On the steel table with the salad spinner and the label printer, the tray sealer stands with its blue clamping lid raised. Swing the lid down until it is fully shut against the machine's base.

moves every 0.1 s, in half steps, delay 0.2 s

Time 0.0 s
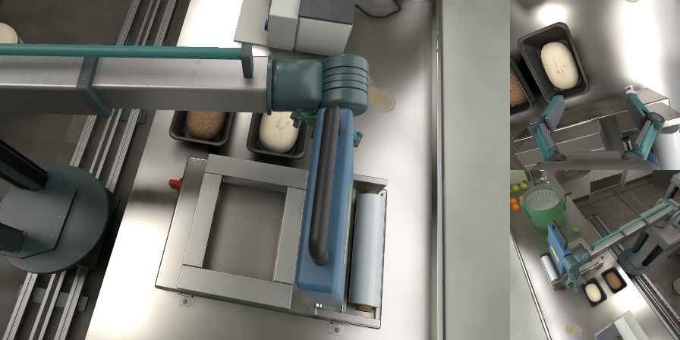C569 R536666334507598518590502456096e508612326

hold
R489492504501500497500
R474480511499498494500
R446460518498494485500
R423440523497492479500
R406424521496490474500
R400416513496490474500
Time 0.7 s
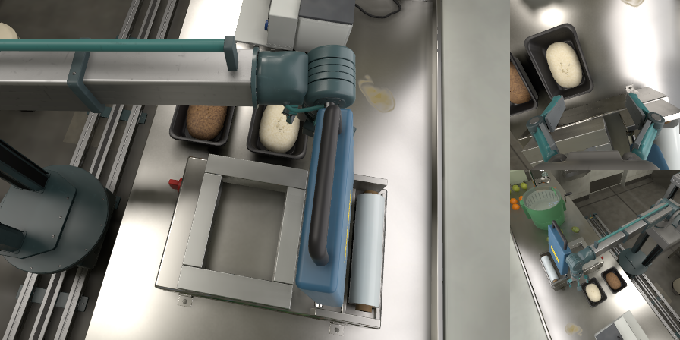C569 R531663336512598518591497458096e502610327

R402408500496490474500
R408406487496490474500
R417402470496490474500
R425400456495490473500
R436398440495490473500
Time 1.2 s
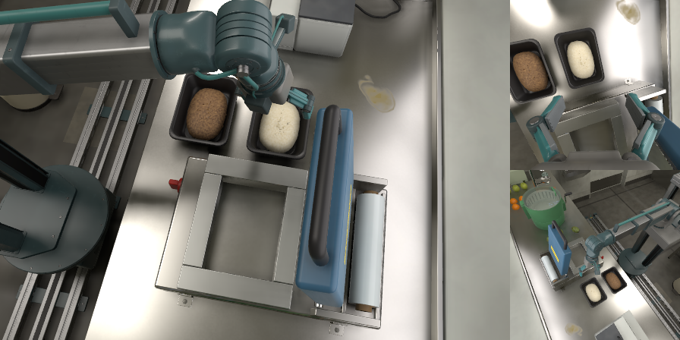C569 R510642336530594516591477465096e468594329

R446400430496490474500
R458402418496490474500
R469406409496490474500
R478408404496490474500
R486410399496490474500
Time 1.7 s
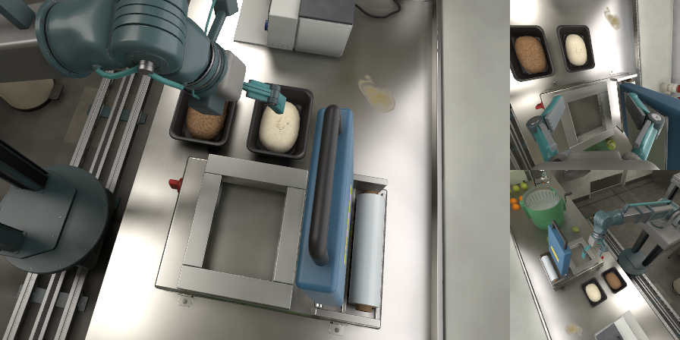C569 R498621322547587516587458473096e449580316

R493414395496490474500
R500418391496490474500
R506420389496490474500
R512422388496492474500
R520422388496492474500
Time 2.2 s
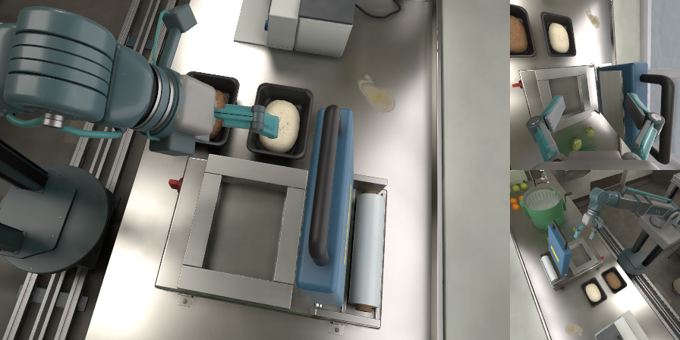C569 R497603300561577518579442481096e441569297

R525422390496492474500
R529430401497492476500
R529442420497492479500
R525458443498494485500
R517472466498498489500
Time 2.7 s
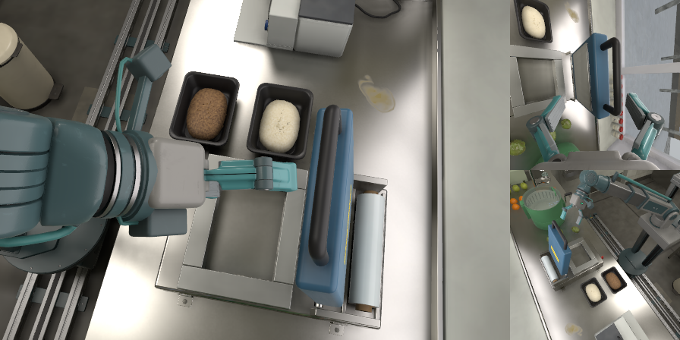C569 R502588278572566521569429487096e440561277

R510484482
hold
hold
hold
R517508506500500500481
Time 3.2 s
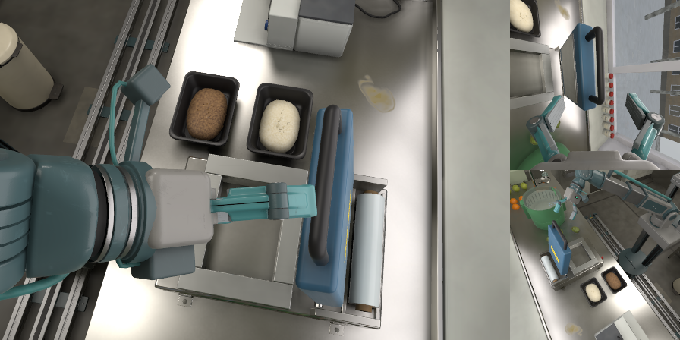C569 R504584274575563521566426488096e442559272

R538516512500500500462
R560524518
R571530521500500500460
R568534520500500500465
R560536518500500500463
R542532512
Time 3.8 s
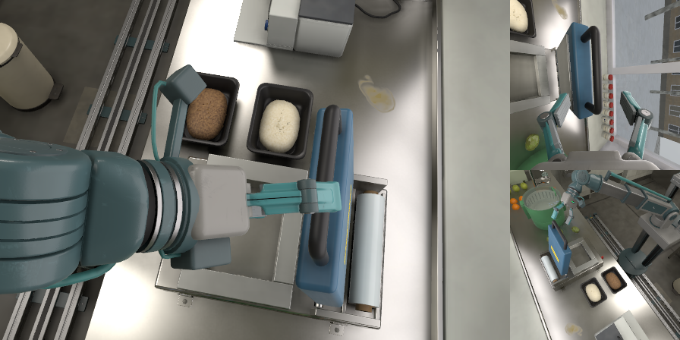C569 R512587276575563521566426488076e449562274

R527522507
R514512503
hold
hold
R500500500500500500462
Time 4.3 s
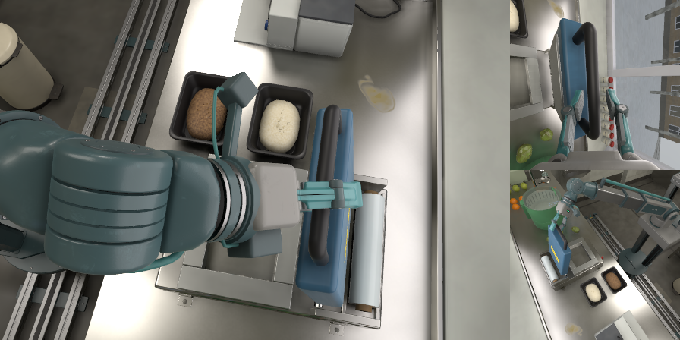C569 R521593279575563521566426488039e457567276

hold
hold
hold
hold
hold
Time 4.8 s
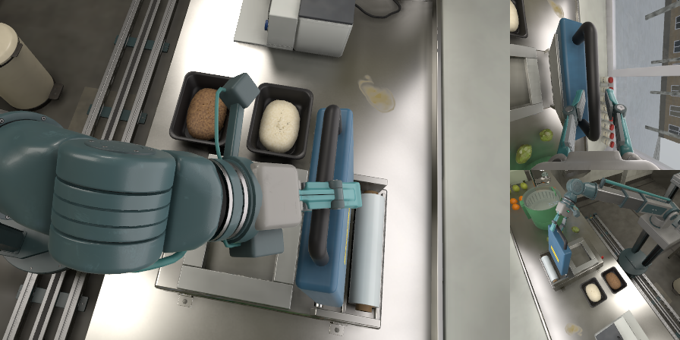C569 R521593279575563521566426488029e457567276

hold
hold
R500498500
R487500501
R468506505500500500500
R441514510501500502500
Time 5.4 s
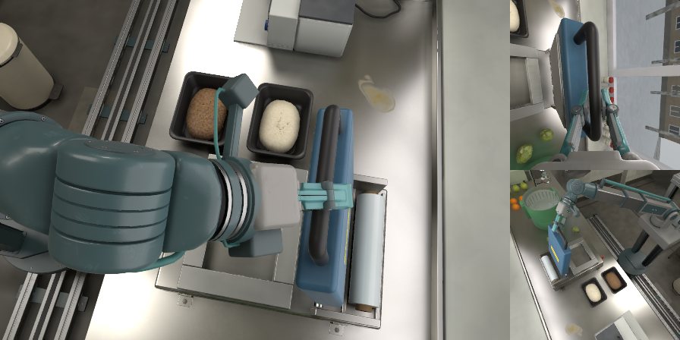C569 R521594279575563521566426488017e457567276

R411524515500500504500
R393538520502500508500
R382550521502500508500
R378564522503500510500
R382574521502500511500
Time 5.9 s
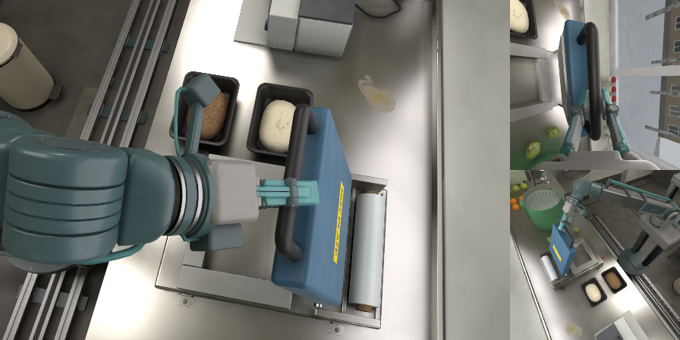C569 R510596281575563521566426488017e446570278

R388584520
R393590520502500511500
R401598517503500510500
R408602518503500510500
R416608515503500510500
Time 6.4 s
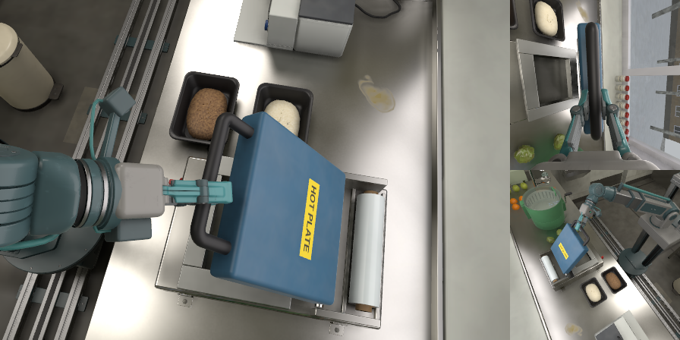C569 R487610285572566521569429488017e425581283

R423614516503500510500
R431618513503500510500
R440620512503500510500
R450618509503500510500
R458614508503500510500
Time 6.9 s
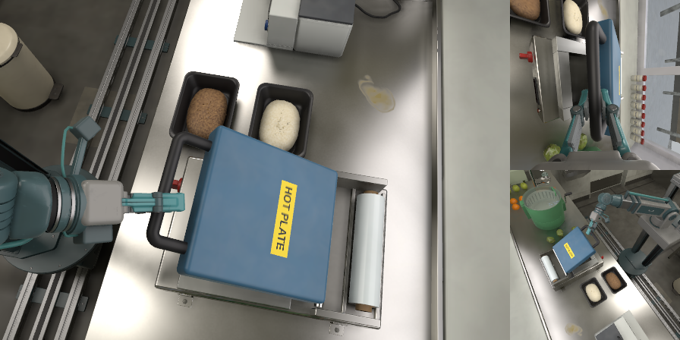C569 R470632288569569522572432487017e409599287

R469600507502500508500
R477586504
R484568505501500506500
R489554504501500506500
R492540502
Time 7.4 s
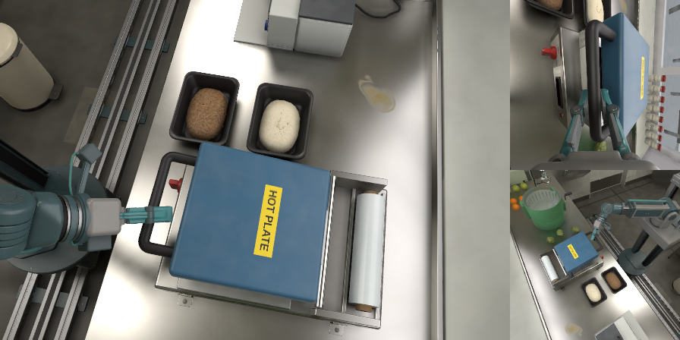C569 R462654289566571522575435487017e403616289

R495528503
R495522503
R497516502
R497514502
R497512502
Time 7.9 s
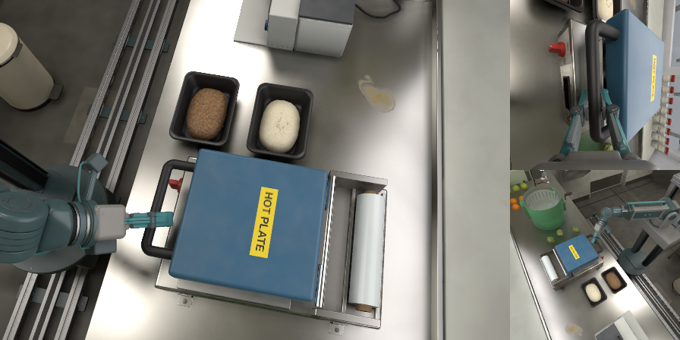C569 R461662289565572522576436487017e402622289

R497510502
hold
hold
R498504501502500503527
hold
R497500499
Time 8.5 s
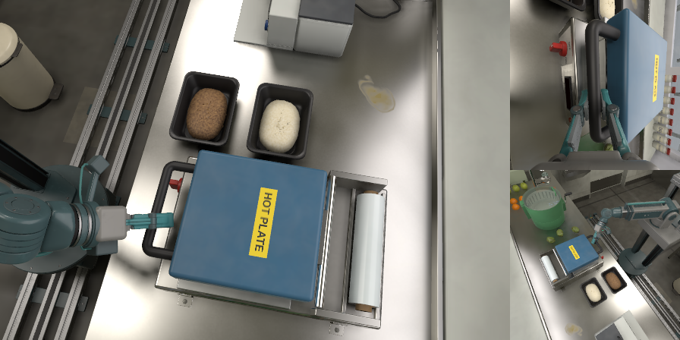C569 R460664289565572522576436487016e402623289

R496492498503500501524
R489480493
R481470488500500500519
R472448484
R465428481500502500540
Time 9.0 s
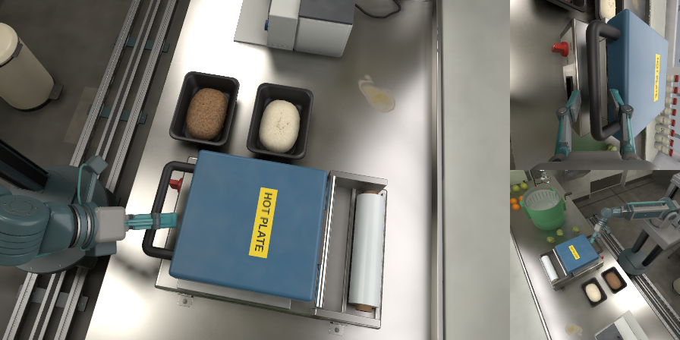C569 R460663289564573523577437486048e402623289

R464404482500500500531
R467390484
R475396489
R483416494
R492448498
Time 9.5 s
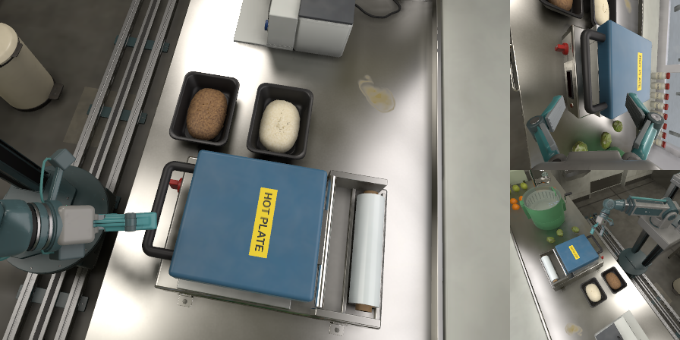C569 R452645285564573523577437486096e395607286

R497474499
hold
hold
hold
hold
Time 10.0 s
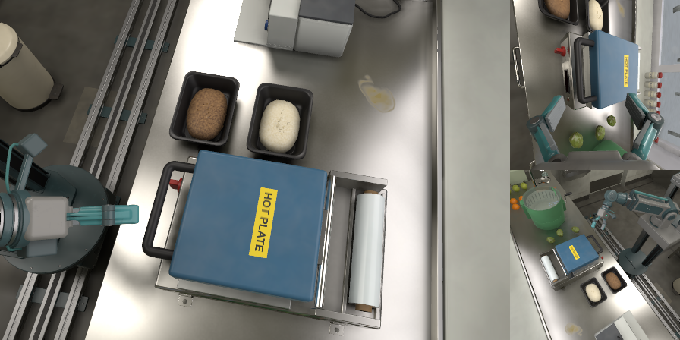C569 R451636285564573523577437487096e394601286

hold
hold
hold
hold
hold
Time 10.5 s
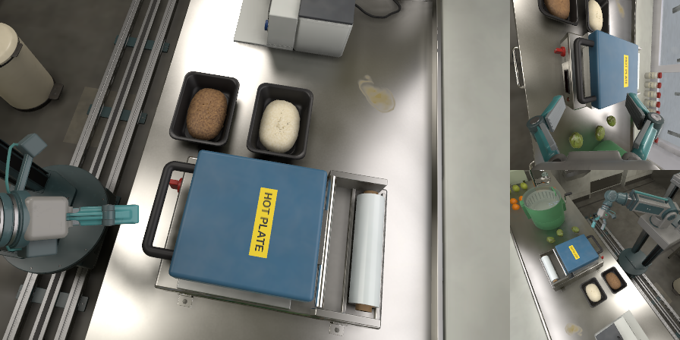C569 R451636285564573523576437487096e394601285

hold
hold
hold
hold
hold
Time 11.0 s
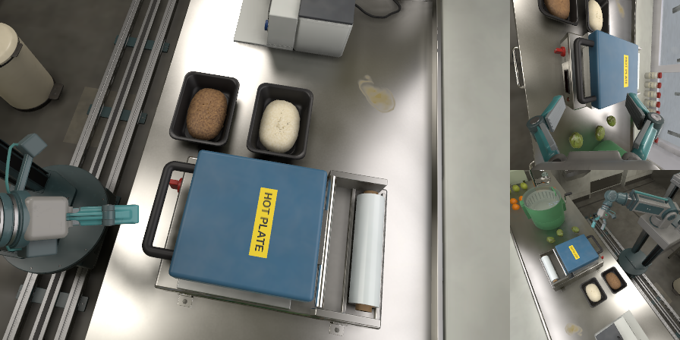C569 R451636285564573523576437487096e394601285

done
